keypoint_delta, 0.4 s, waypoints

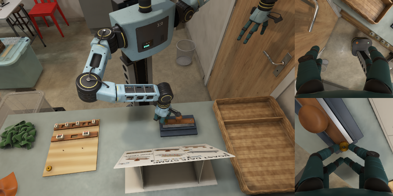R 46 784 456, 0 100 0, -56 0 -83, 19, tips 18 -18 130, 19 18 131, -19 7 127, -19 -7 127. L 507 516 778, 0 100 0, -84 0 -55, 112, tips 19 66 131, 19 -66 131, -19 -66 131, -19 66 131. Base. Camera 863, -4 80 60, 100 5 0

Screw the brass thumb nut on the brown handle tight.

R511500508506500470498500530t500502500i500496499m500499499r500501499 L500500500 B500500500
